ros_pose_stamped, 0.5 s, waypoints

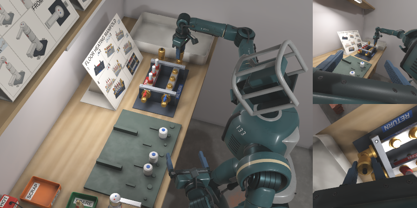R 327 -615 925, -1 0 -100, 47 88 0, 35. L 321 160 1113, 23 -97 -7, -97 -22 -12, 110. Base. Camera 431 953 2241, 0 -68 -74, -100 -5 4
right_pose: {position: {x: 0.3268, y: -0.6147, z: 0.9252}, orientation: {x: -0.244, y: -0.970, z: 0.000, w: 0.003}}
right_gripper: {position: 0.0348}
left_pose: {position: {x: 0.3215, y: 0.1600, z: 1.1128}, orientation: {x: 0.546, y: -0.486, z: 0.560, w: 0.389}}
left_gripper: {position: 0.1100}
base: {forward: 0.0000, left: 0.0000, turn_left: 0.000}

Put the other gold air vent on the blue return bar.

right_pose: {position: {x: 0.3268, y: -0.6147, z: 0.9172}, orientation: {x: -0.244, y: -0.970, z: -0.001, w: 0.003}}
right_gripper: {position: 0.0000}
left_pose: {position: {x: 0.3214, y: 0.1600, z: 1.1137}, orientation: {x: 0.546, y: -0.486, z: 0.560, w: 0.389}}
base: {forward: -0.0002, left: 0.0003, turn_left: 0.000}
